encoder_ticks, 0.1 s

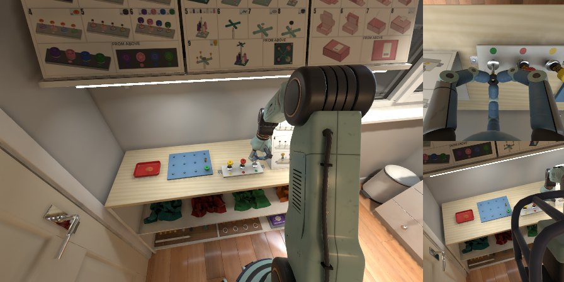R joints 31 27 102 5 45 -77, 418 -255 80, 0 -1 -100, 73 68 0, 15, tips 0 -16 133, 14 7 133, -13 8 132. Torso joints 288. Base. Head -25 42. Camera 48 175 666, 67 -31 -67, -42 -91 0
2397,2352,3208,2102,2560,1172,15,0,-16,133,14,7,133,-13,8,132,288,0,0,2048,1765,2525

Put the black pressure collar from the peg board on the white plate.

2397,2356,3209,2103,2556,1171,0,0,-13,131,9,4,130,-9,5,130,288,0,0,2048,1765,2525
